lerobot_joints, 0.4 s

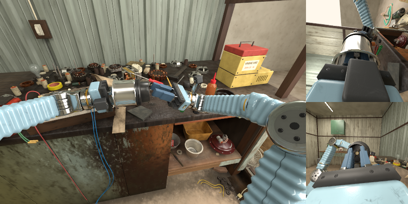R joints 13 14 10 109 89 100 47, 442 -96 197, -10 89 44, 98 1 20, 22. L joints 5 10 19 106 77 70 153, 446 -17 191, -1 -100 6, 9 -6 -99, 21. Torso joints 255. Camera 60 -16 417, 81 -15 -57, -18 -98 0
{"right_j1.pos": 12.9, "right_j2.pos": 13.5, "right_j3.pos": 10.0, "right_j4.pos": 109.0, "right_j5.pos": 88.7, "right_j6.pos": 99.5, "right_j7.pos": 47.2, "right_grip.pos": 23, "left_j1.pos": 5.3, "left_j2.pos": 9.8, "left_j3.pos": 19.3, "left_j4.pos": 106.2, "left_j5.pos": 77.3, "left_j6.pos": 69.9, "left_j7.pos": 153.1, "left_grip.pos": 22, "t1.pos": 255.2}

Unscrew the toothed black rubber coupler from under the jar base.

{"right_j1.pos": 13.0, "right_j2.pos": 6.4, "right_j3.pos": 8.3, "right_j4.pos": 112.8, "right_j5.pos": 88.0, "right_j6.pos": 90.0, "right_j7.pos": 73.0, "right_grip.pos": 63, "left_j1.pos": 5.7, "left_j2.pos": 10.5, "left_j3.pos": 20.2, "left_j4.pos": 103.7, "left_j5.pos": 73.9, "left_j6.pos": 70.9, "left_j7.pos": 111.3, "left_grip.pos": 0, "t1.pos": 255.3}
